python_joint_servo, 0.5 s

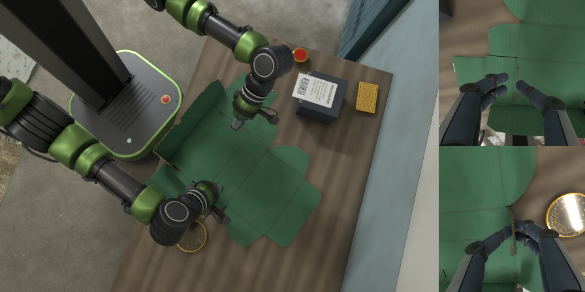R joints -2 29 63 44 -84 87, 670 -111 53, 14 7 -99, 2 -100 -7, 0, tips 0 -7 145, 12 9 147, -12 9 146. L joints -3 21 81 40 -97 99, 597 127 78, 0 0 -100, 0 -100 0, 13, tips 0 15 145, 12 -14 147, -12 -15 147. Torso joints 664. Base. Camera 710 -117 929, -14 15 -98, 78 63 -1
right.servo_j([-0.042, 0.505, 1.102, 0.770, -1.473, 1.523])
right.gripper.move(0.000)
right.move_thumb(0.000, -0.007, 0.145)
right.move_index(0.012, 0.009, 0.147)
right.move_middle(-0.012, 0.009, 0.146)
left.servo_j([-0.046, 0.370, 1.406, 0.703, -1.695, 1.733])
left.gripper.move(0.013)
left.move_thumb(0.000, 0.015, 0.145)
left.move_index(0.012, -0.014, 0.147)
left.move_middle(-0.012, -0.015, 0.147)
torso.move(0.664)
base.move(0.000, 0.000, 0.000)

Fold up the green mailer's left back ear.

right.servo_j([-0.041, 0.505, 1.108, 0.768, -1.478, 1.527])
right.move_thumb(0.000, -0.006, 0.145)
right.move_index(0.012, 0.008, 0.147)
right.move_middle(-0.012, 0.008, 0.146)
left.servo_j([0.021, 0.414, 1.311, 0.792, -1.676, 1.634])
left.gripper.move(0.012)
left.move_thumb(0.000, 0.015, 0.146)
left.move_middle(-0.012, -0.014, 0.147)
